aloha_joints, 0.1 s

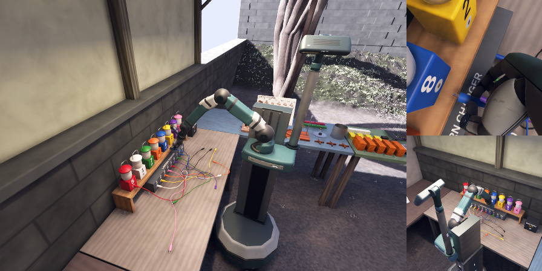R joints 83 49 92 18 104, 164 -629 904, 63 -35 -69, -76 -13 -63, 1, tips 18 35 106, 18 58 107, 6 45 62. Torso joints 688. Base. Camera 1144 123 1752, -77 -38 -51, -45 89 2
[1.452, 0.851, 1.611, 0.310, 1.818, 0.01, 0.018, 0.035, 0.106, 0.018, 0.058, 0.107, 0.006, 0.045, 0.062, 0.688, 0.000, 0.000, 0.000]

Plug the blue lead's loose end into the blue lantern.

[1.452, 0.879, 1.549, 0.351, 1.836, 0.00, 0.018, 0.041, 0.104, 0.019, 0.052, 0.104, 0.006, 0.045, 0.063, 0.688, 0.000, 0.000, 0.000]
